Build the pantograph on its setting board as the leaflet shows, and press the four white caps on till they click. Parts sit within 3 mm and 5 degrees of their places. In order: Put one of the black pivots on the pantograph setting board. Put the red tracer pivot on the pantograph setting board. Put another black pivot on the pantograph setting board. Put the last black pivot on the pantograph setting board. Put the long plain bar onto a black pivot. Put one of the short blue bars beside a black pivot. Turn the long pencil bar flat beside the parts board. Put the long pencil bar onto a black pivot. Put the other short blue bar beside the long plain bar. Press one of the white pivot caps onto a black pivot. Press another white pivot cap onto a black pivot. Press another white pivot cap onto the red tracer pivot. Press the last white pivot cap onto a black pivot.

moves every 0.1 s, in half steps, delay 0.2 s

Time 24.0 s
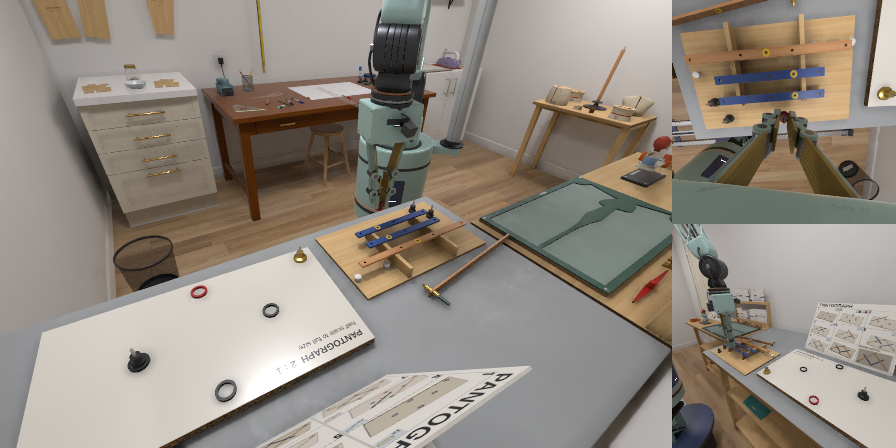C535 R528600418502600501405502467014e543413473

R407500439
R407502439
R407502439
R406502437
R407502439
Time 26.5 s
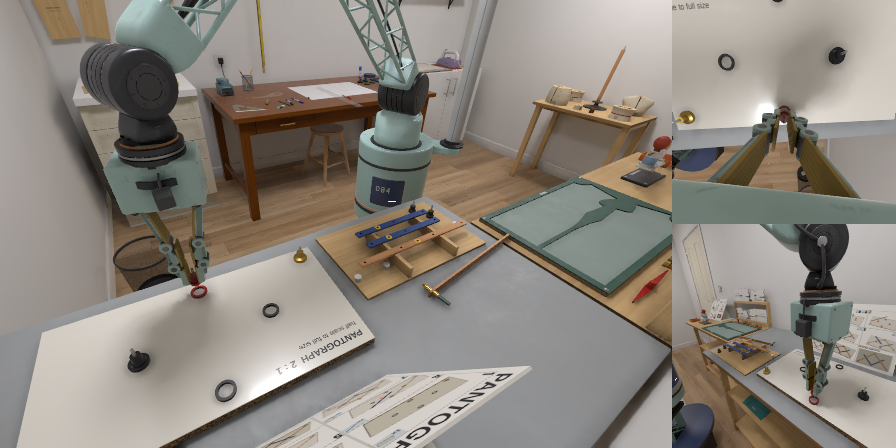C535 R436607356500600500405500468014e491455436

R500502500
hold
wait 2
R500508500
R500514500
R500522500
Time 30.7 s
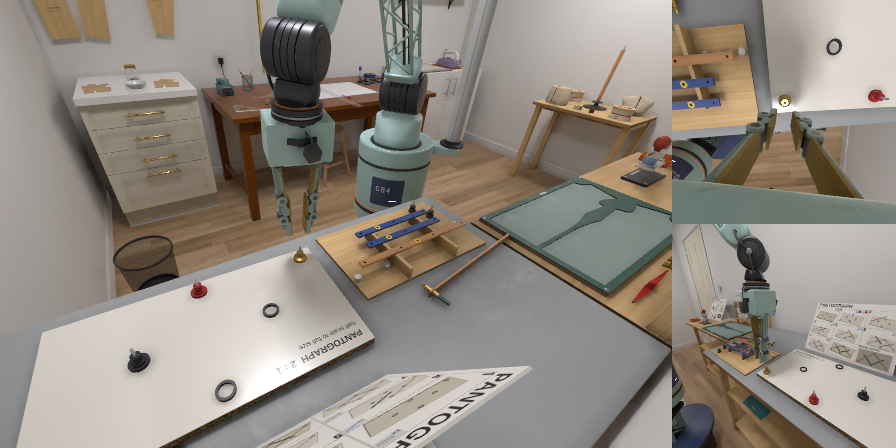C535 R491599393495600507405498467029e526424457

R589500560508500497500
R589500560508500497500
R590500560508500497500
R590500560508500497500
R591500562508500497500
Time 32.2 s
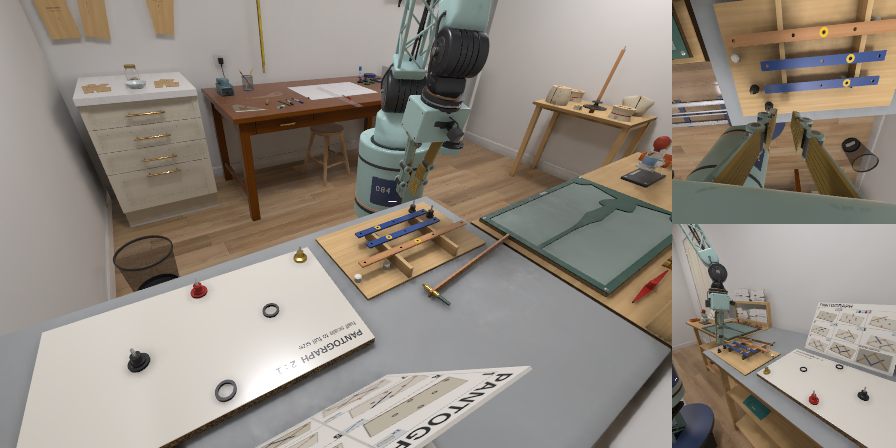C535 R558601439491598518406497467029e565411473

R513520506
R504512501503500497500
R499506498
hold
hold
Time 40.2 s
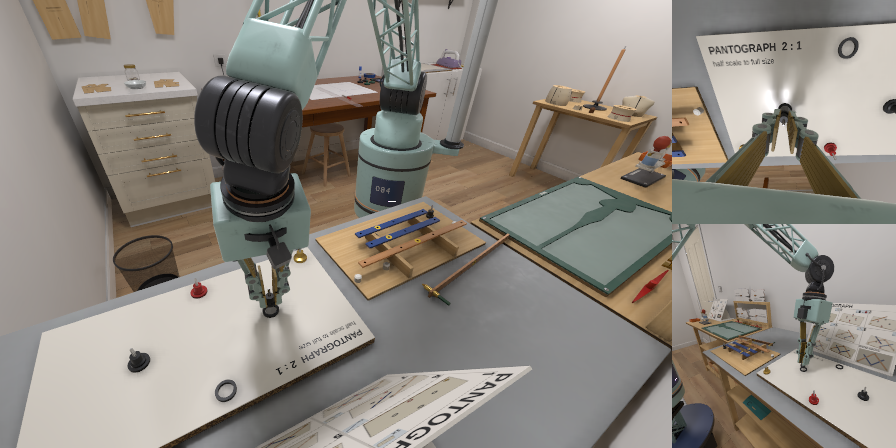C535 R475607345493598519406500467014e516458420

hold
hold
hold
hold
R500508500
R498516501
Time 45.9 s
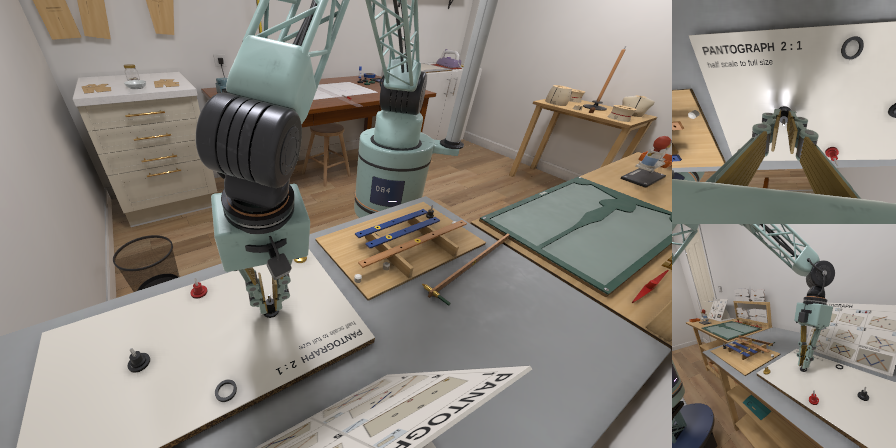C535 R474613345493598520406500467014e515462418

R501486502
R501472502
R500468500
R500476500
R500486500
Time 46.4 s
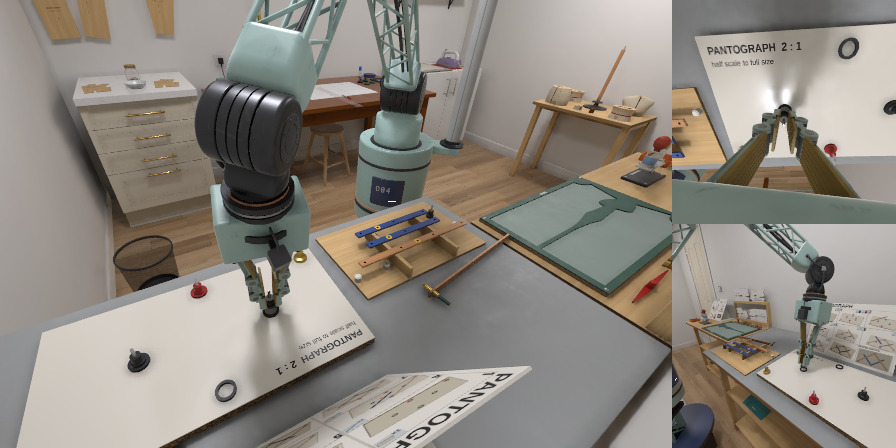C535 R475608345493598519406500467014e516459420

hold
R499498498
hold
hold
hold
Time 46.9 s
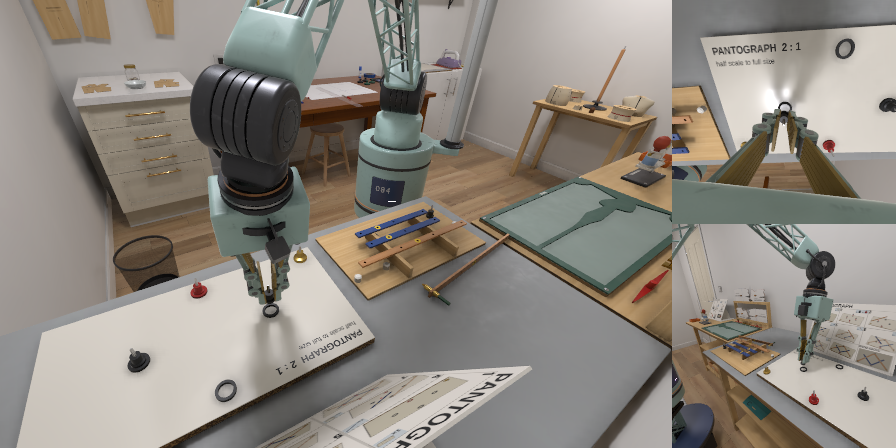C535 R474606345493598520406500467014e516458420

R498508501
R498516501
R498522501
R498524501
R500524500
R500522500
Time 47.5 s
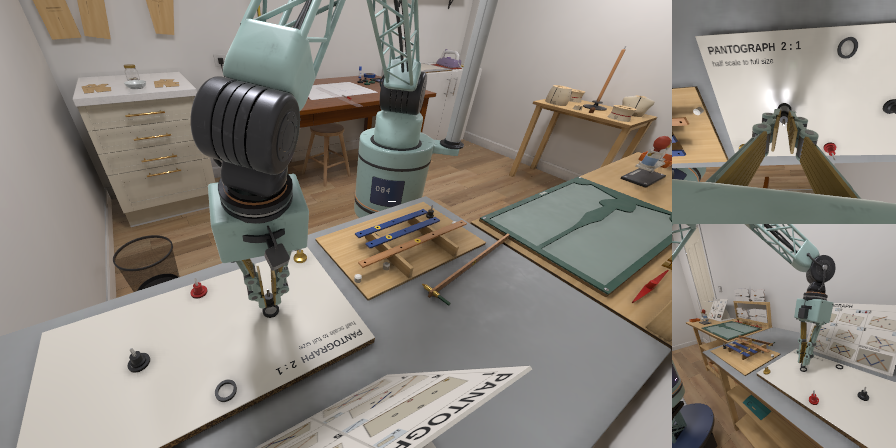C535 R474610345493598520406500467014e515460419

R501514502
R500508500
R500510500
hold
hold
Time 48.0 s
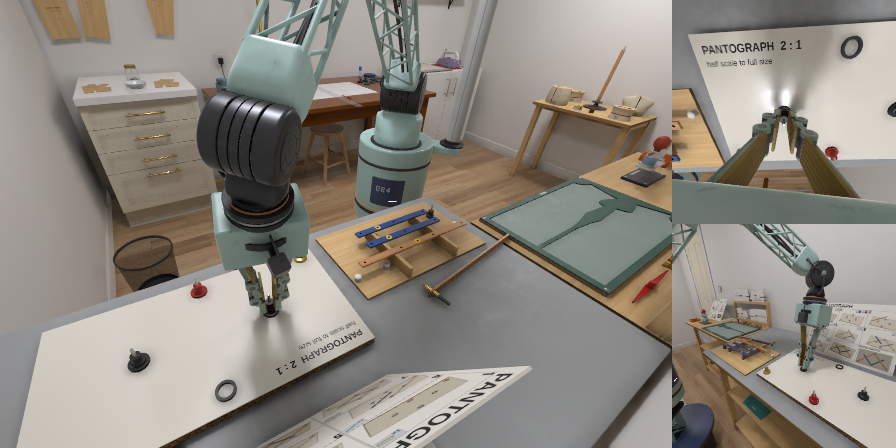C535 R474613345493598520406500467014e515461418

R501498502
R501486502
R499474503
R500468500
R500476500
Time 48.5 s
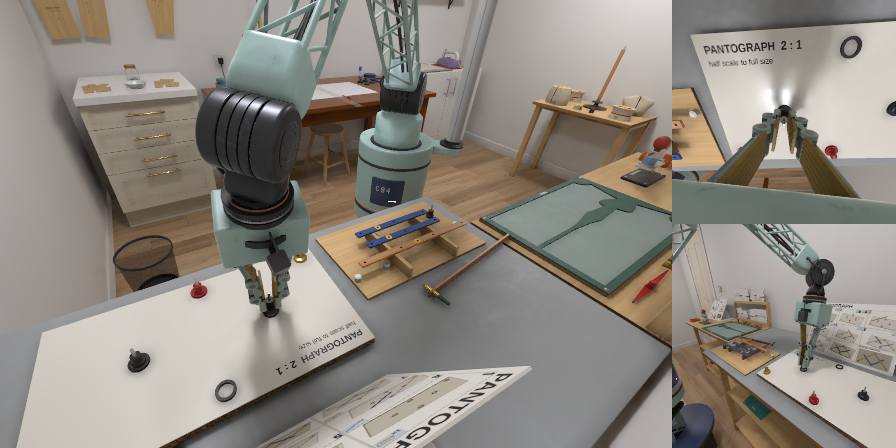C535 R474610345493598519406500467014e516459419

R500484500
hold
hold
hold
hold
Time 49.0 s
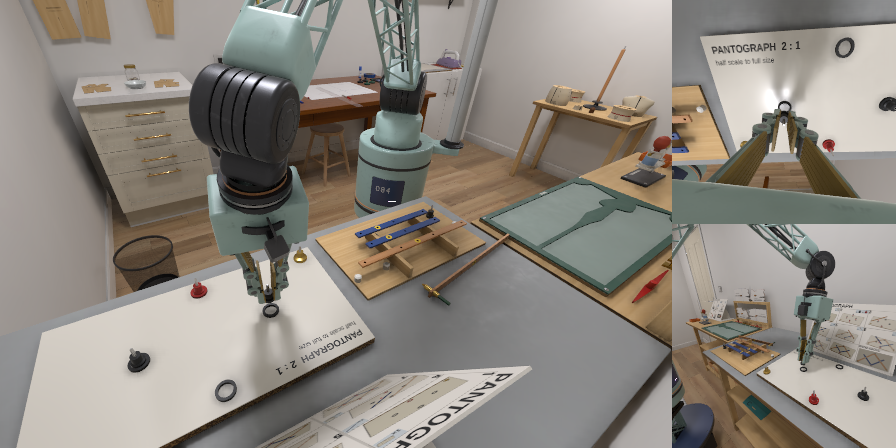C535 R474606345493598520406500467014e516458420

hold
R502508499
R502516499
R502522499
R503524501
R500524500
R500520500
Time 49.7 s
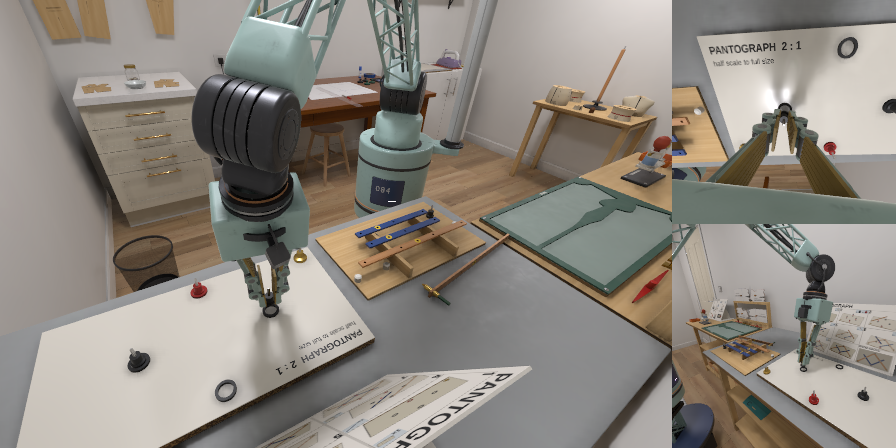C535 R475609345493598520406500467014e516460419

R500514500
R501508502
R501510502
hold
hold
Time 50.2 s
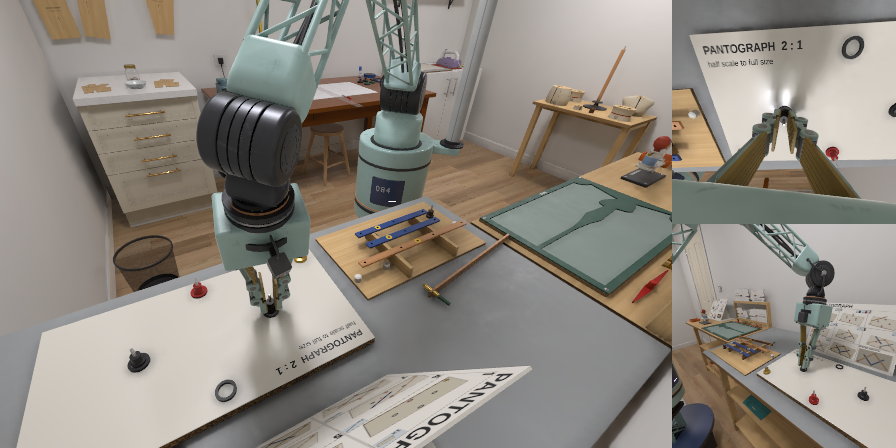C535 R475613345493598520406500467014e515461418

R500498500
R501486502
R501474502
R500468500
R500476500
R500484500
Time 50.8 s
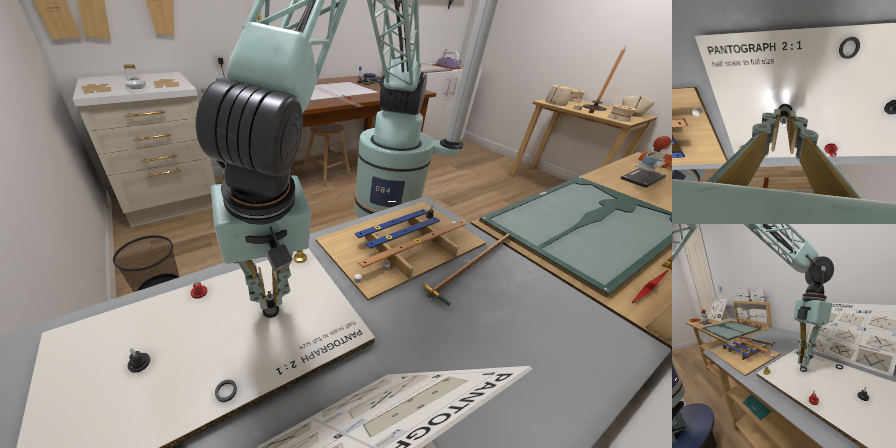C535 R475608345493598519406500467014e516458420

hold
hold
hold
hold
hold
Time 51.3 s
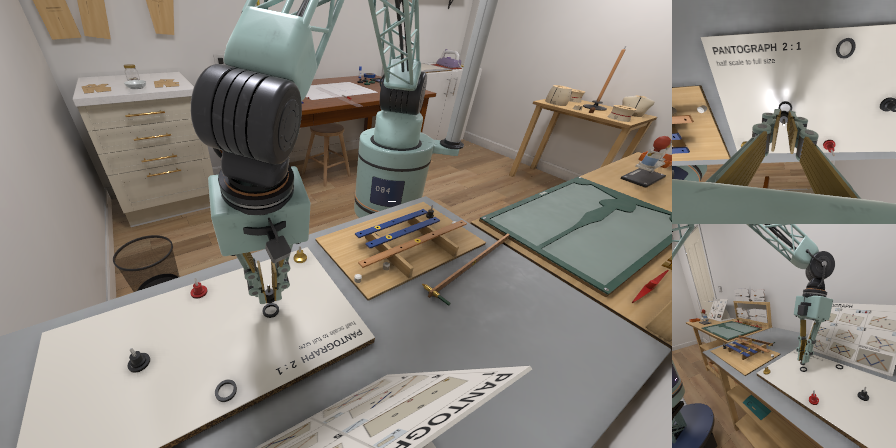C535 R475606345493598520406500467014e516458420

R499508498
R499516498
R501522496
R501522496
R499524498
R500522500
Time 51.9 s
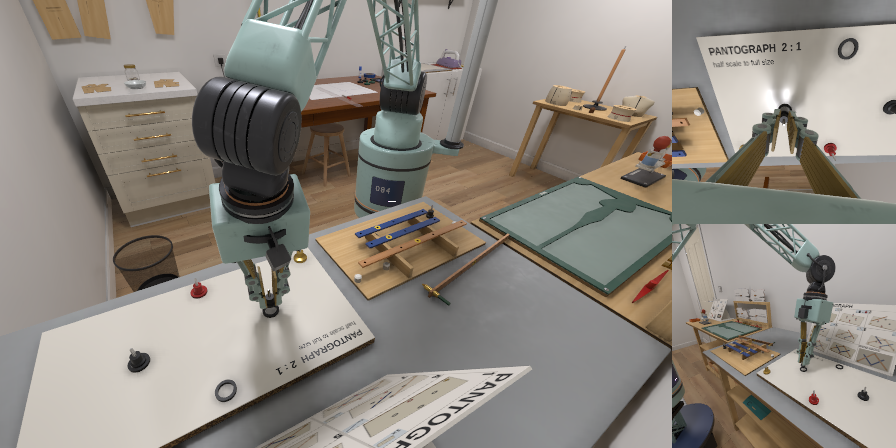C535 R475610345493598520406500467014e516460418

R500514500
R500508500
hold
hold
hold
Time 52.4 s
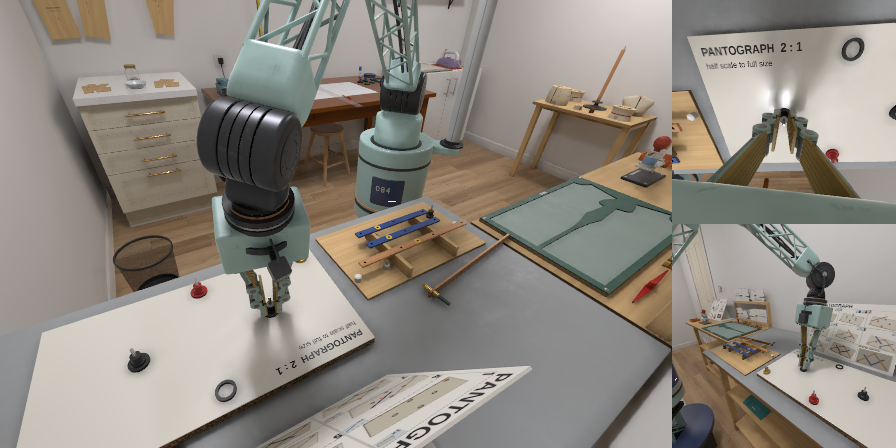C535 R475614345493598519406500467014e515462417

hold
R500502500500500500515
hold
hold
hold
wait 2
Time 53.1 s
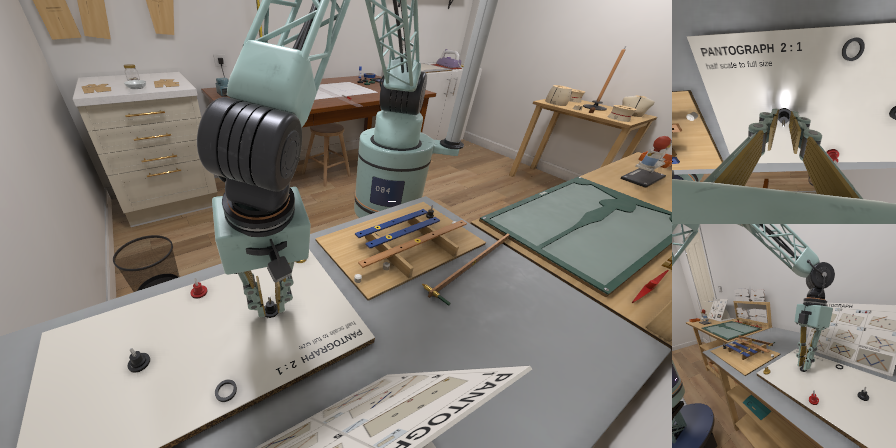C535 R475614345493598520406500467030e515462417

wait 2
R500488500
R500476500
R500458500
R503450501
R513450513500504500500
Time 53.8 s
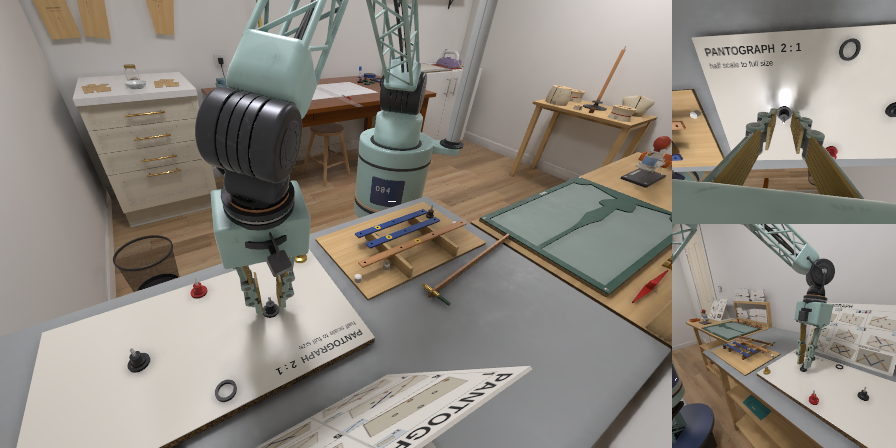C535 R475609344493598519406500467030e516459419

R526460525500508500500
R547470543500514500500
R563480559499520498500
R574488568501524497500
R575496571501524497500
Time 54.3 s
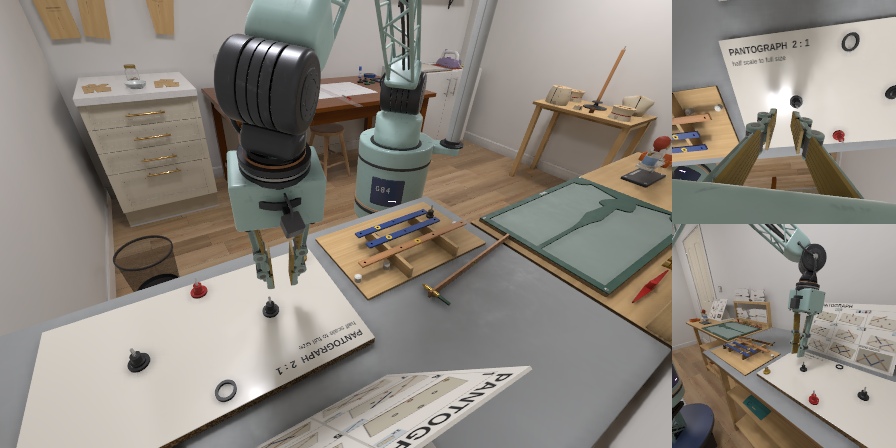C535 R484599353494598518403499477030e522448428

R577500571501524497500
R578498573501524497500
R578498573501524497500
R578500573501524497500
R578498573501524496500
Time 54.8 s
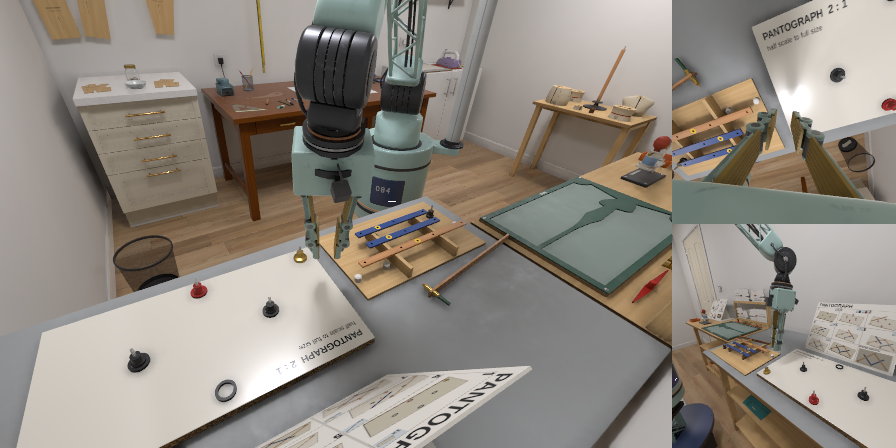C535 R505599372498598517400498499030e532434440

R579500570502524495500
R576500573502524495500
R577500571501524497500
R578498573501524497500
R578500573501524496500
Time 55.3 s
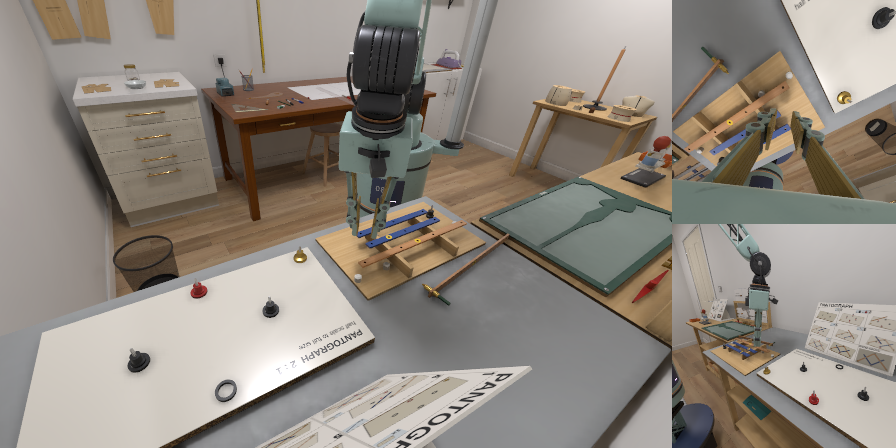C535 R525599391502599516402498521030e541424452

R575500571501524496500
R577498571501524496500
R579500570503524497500
R578500573503524497500
R578500573501524497500
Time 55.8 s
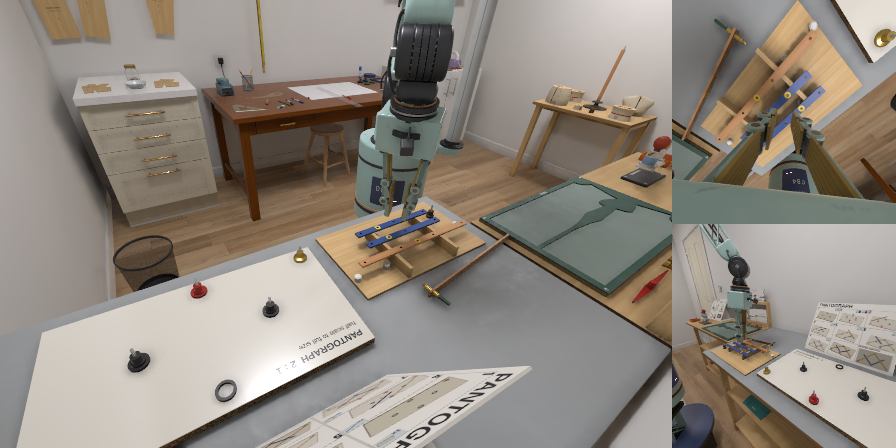C535 R546599411505599513409499542030e551416464

R576500573501524496500
R574504568501522496500
R571510564501522496500
R561516555501518496500
R547522545502514495500
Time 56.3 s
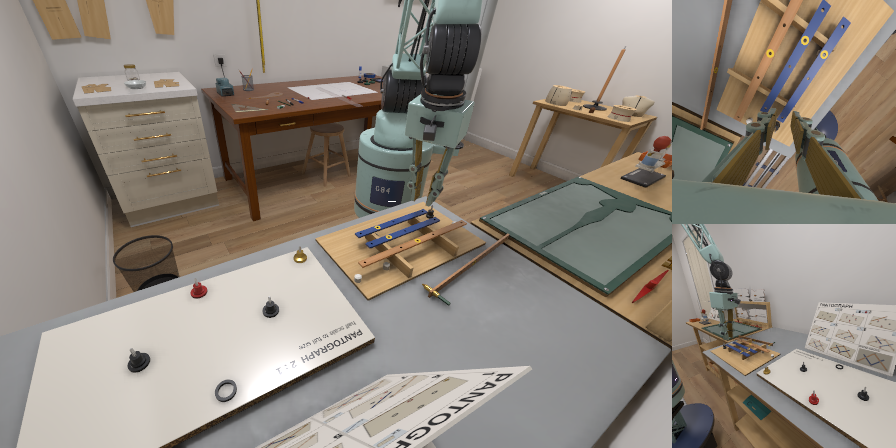C535 R566600429507599510420499560030e561411475

R531526529503510497500
R518524515503506497500
R508520506
R503512501
R500504500
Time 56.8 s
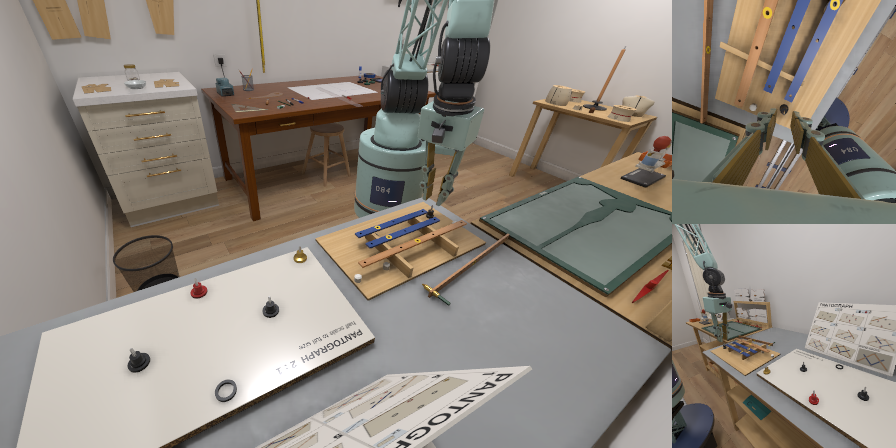C535 R574606436508599510426499567030e565412472

hold
hold
hold
hold
R500510500
R500520500
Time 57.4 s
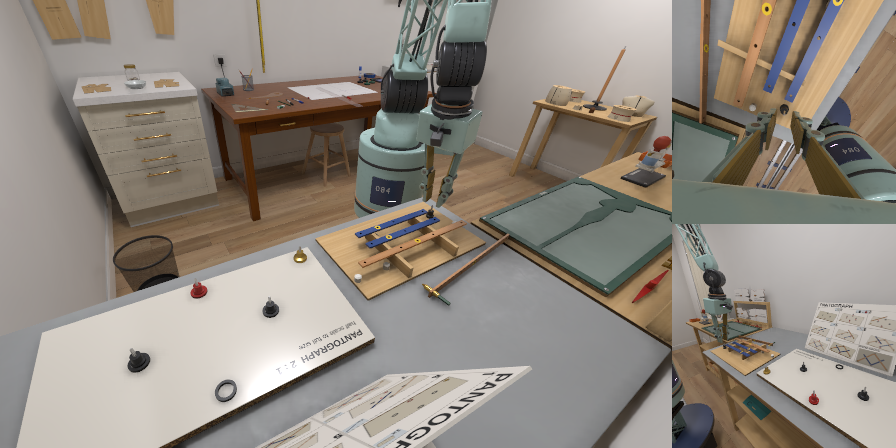C535 R574606436509599511425500567030e565413471

R499530498
R498534501
R500534500
R501526502
R500516500
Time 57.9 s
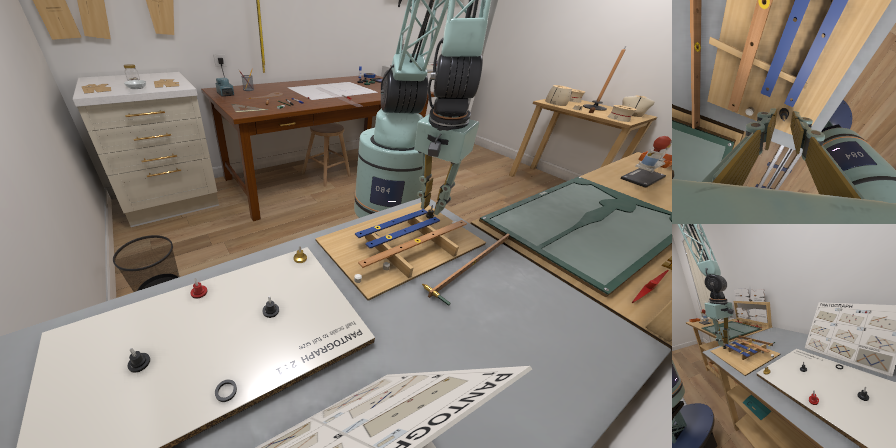C535 R574614436509599511425499567030e565417461

R500510500
hold
hold
hold
R500500500500500500470
hold
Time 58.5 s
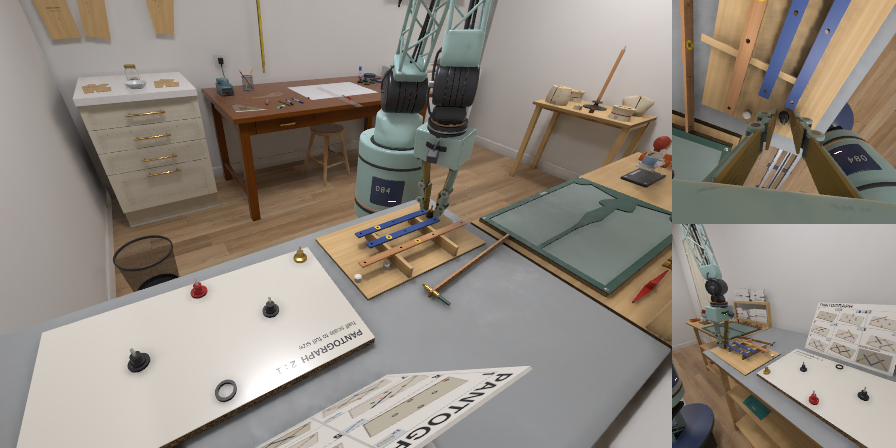C535 R574616436509599511425500567030e565419458

hold
hold
hold
hold
hold
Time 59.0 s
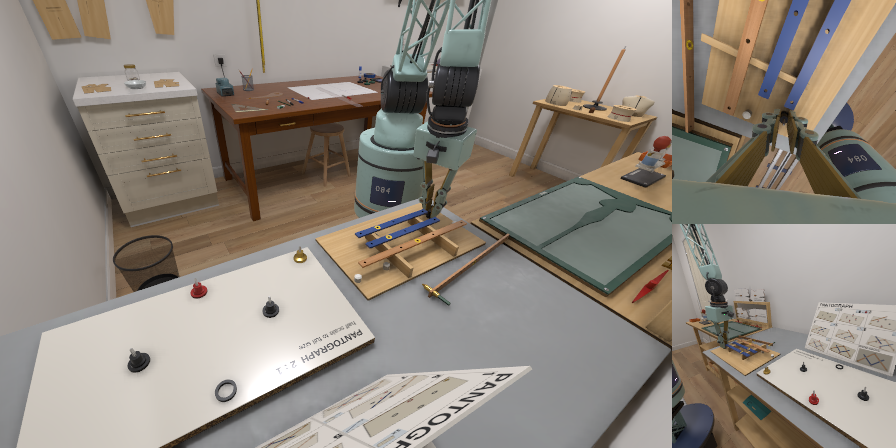C535 R574616436509599511425500567014e565419458

hold
R500490500
R500476500
R500458500
R499448498
R491450493
R480460479
R463470455
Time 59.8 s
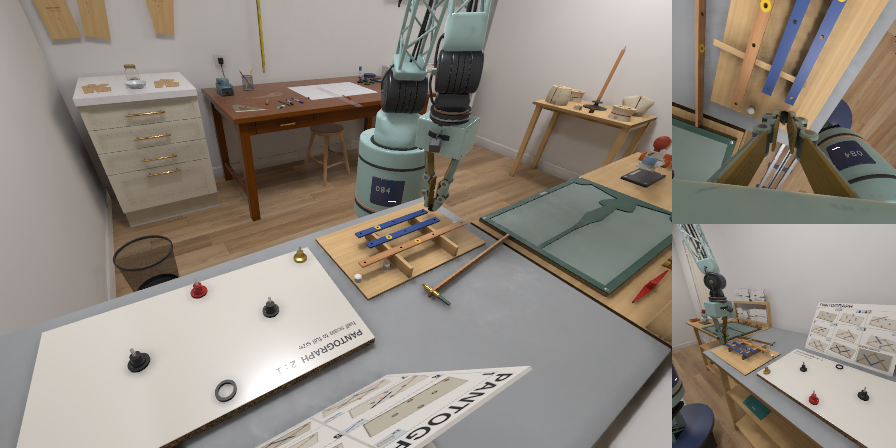C535 R574607436509599510425500567014e564412471

R449478437
R438490424
R432496420
R429500417
R429502417
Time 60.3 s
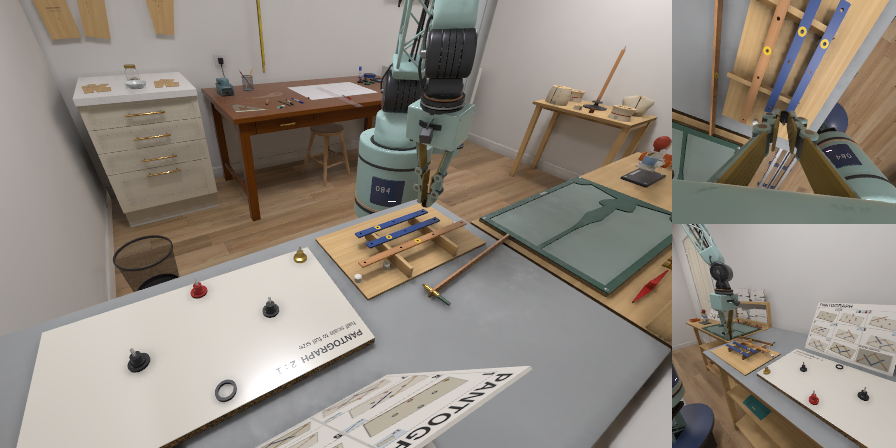C535 R562600422511599511425500567014e556414468

R430502419
R431502418
R431502418
R431504416
R429504417
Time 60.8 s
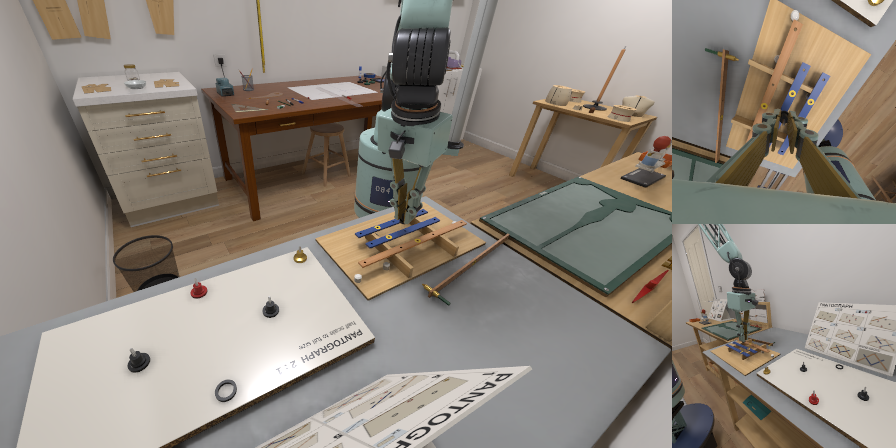C535 R543600400511599512425500567014e546421456

R430504419
R431502418
R431502418
R431504416
R431504416
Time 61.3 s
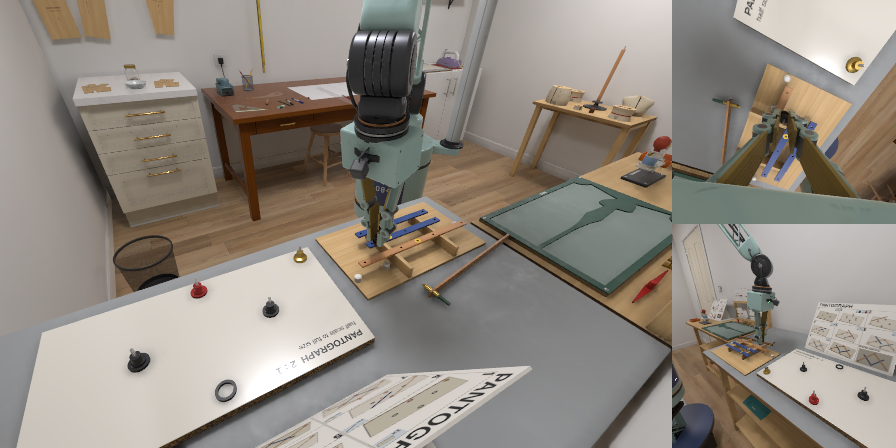C535 R524600378510599512425500567014e536430444

R429504417
R430502419
R431504418
R431504416
R431506416
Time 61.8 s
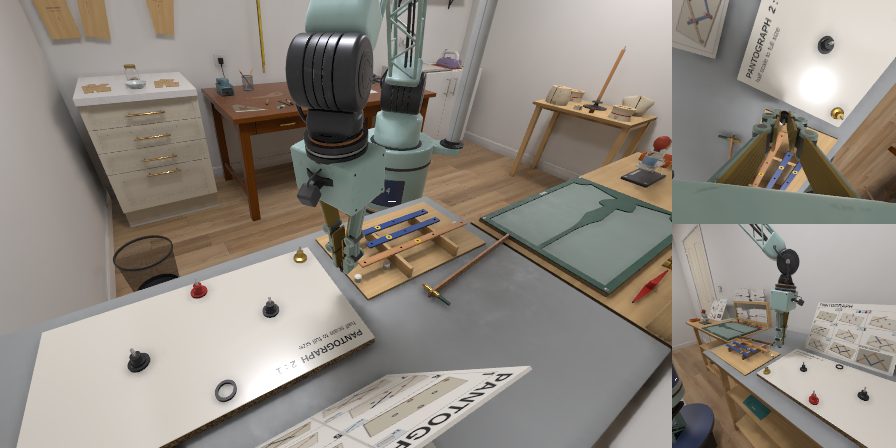C535 R506600356510599512425499567014e525443432

R431504418
R431504418
R431504416
R431506418
R431506418
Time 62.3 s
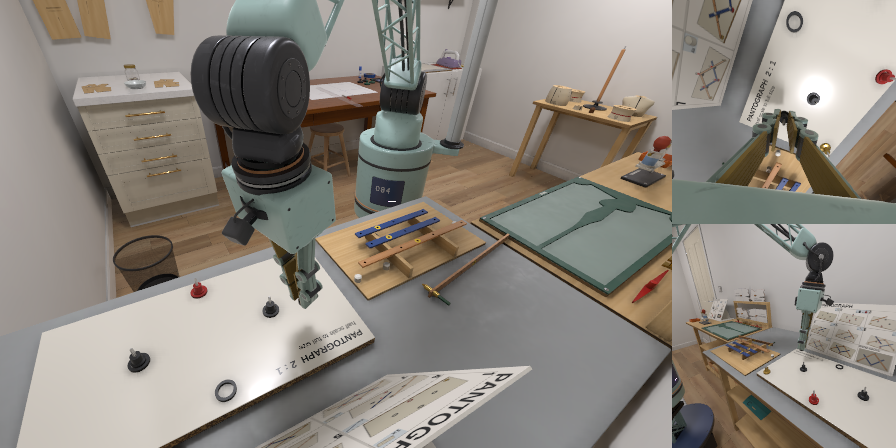C535 R487599335510599512425499567014e515460419

R432510420
R435514423
R446520434
R456522445
R470526462
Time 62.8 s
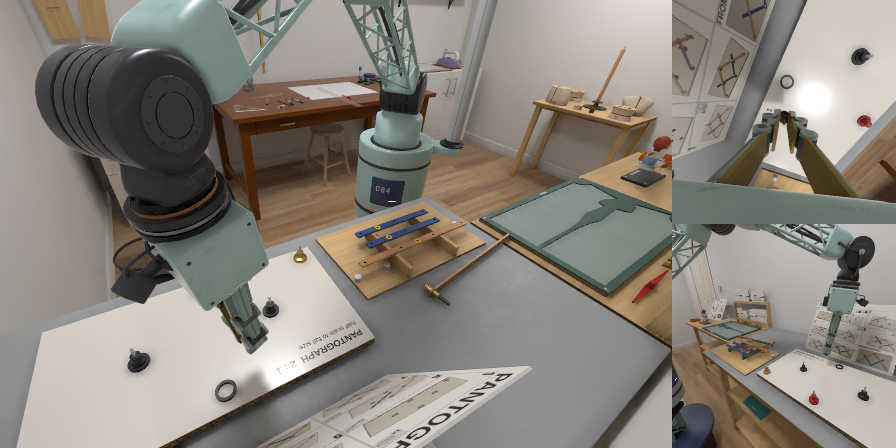C535 R469601314510599512425499567014e505484406

R481526477
R492522488
R496514495
hold
hold
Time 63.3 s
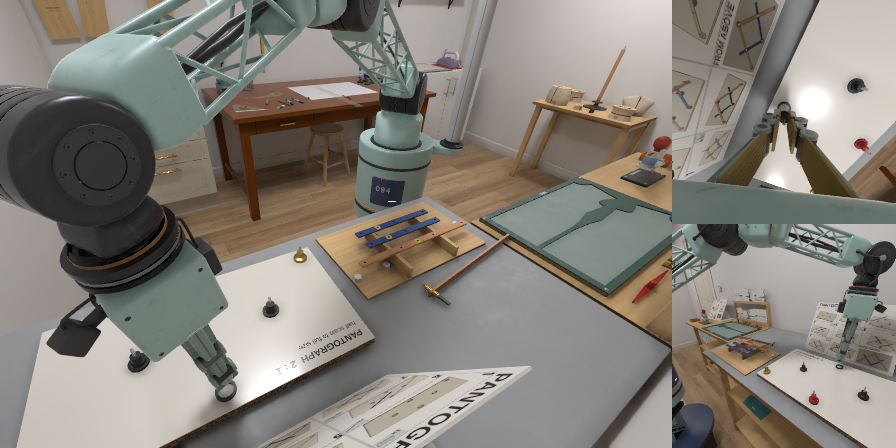C535 R463606307509599511425500567014e502494402

hold
hold
hold
R500510500
R499518498
R499524498
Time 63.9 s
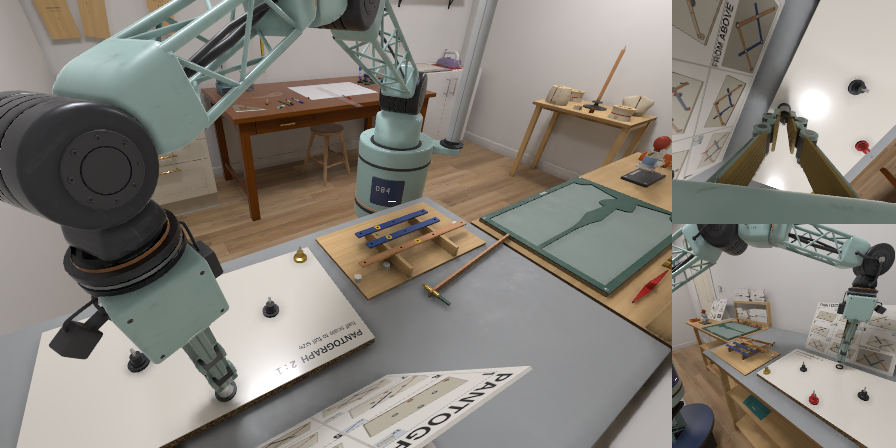C535 R463607307509599511425500567014e502493402

R502522499
R502522499
R500520500
R500514500
R500508500
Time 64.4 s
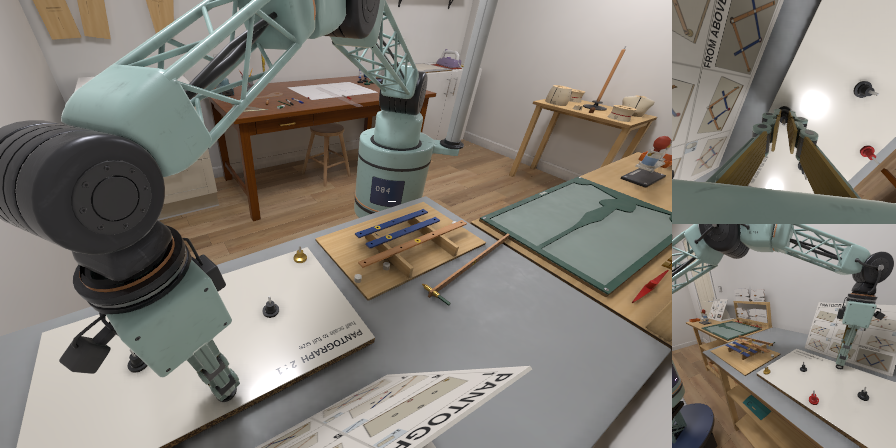C535 R463613307509599511425499567014e502496401

hold
R500502500
hold
hold
R500502500500500500516
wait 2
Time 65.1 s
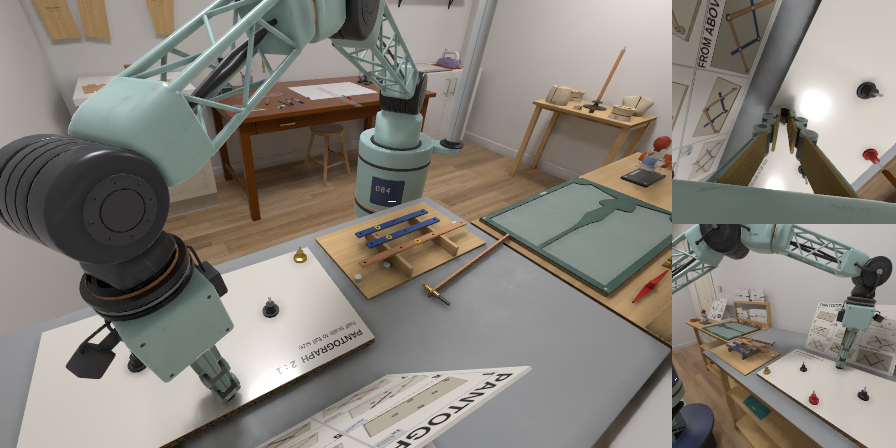C535 R463614307509599511425500567014e501496401

hold
hold
hold
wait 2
R500488500
R500474500
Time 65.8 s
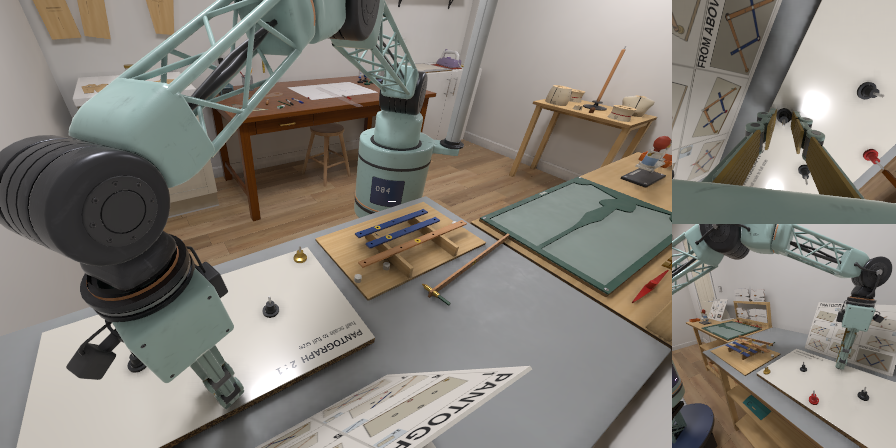C535 R463614307509599511425500567030e501496401

R500454500
R501446502
R510448509500492500500
R519458517500484500500
R531472527500476500500
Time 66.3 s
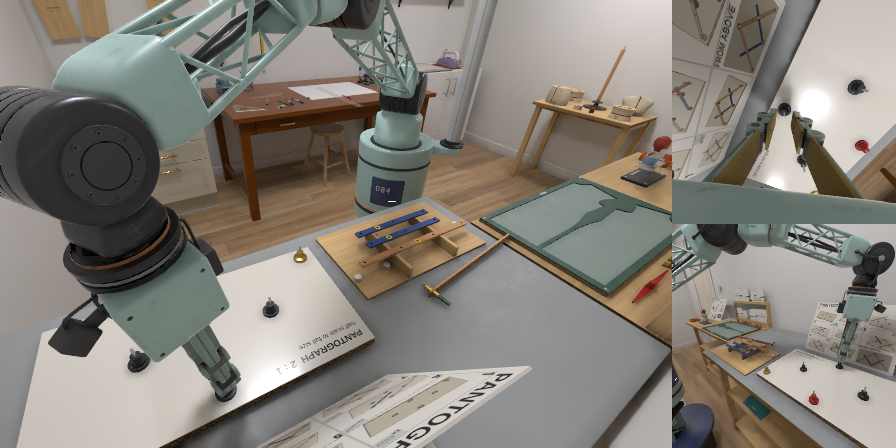C535 R464603307509599510424500565030e503490404

R536484536500470500500
R542490541500466500500
R544492542500464500500
R545496544500462500500
R545498544500462500500
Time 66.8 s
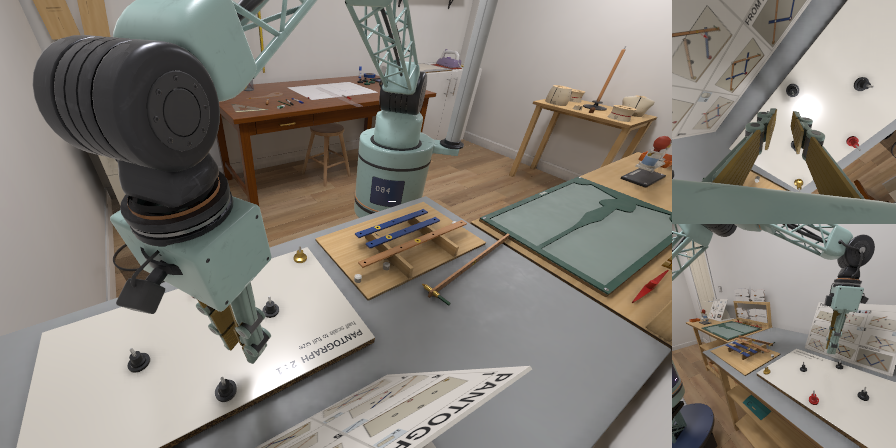C535 R474599317505599511409500541030e511474410

R545498544500464500500
R545498544500464500500
R547498543500462500500
R546500541500462500500
R545500544500464500500
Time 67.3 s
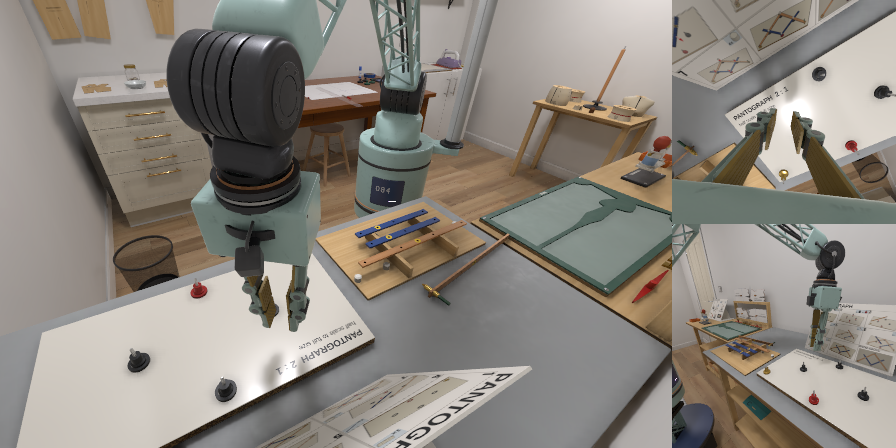C535 R486599328501600510400500507030e520458418

R545498544500464500500
R545498544502464499500
R544498542501464497500
R544498542501462497500
R547498543501462497500
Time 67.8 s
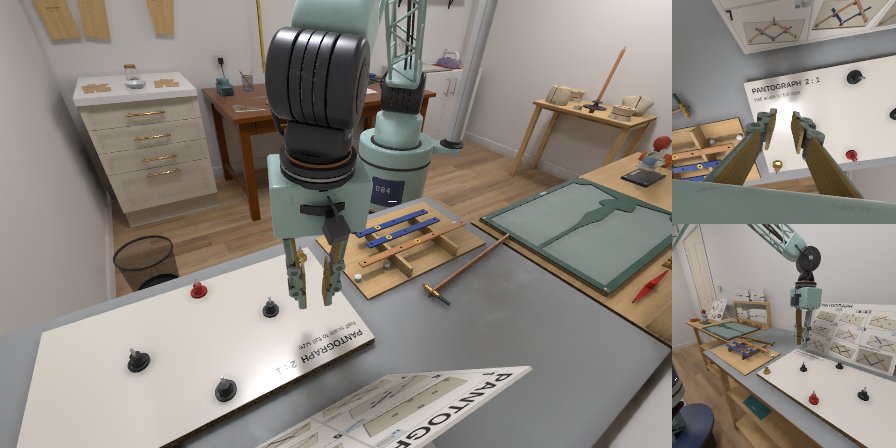C535 R498599340497600508404499472030e529447426

R547500543499464498500
R545500544499464498500
R545498544501464497500
R544498542501464497500
R545498544501464497500
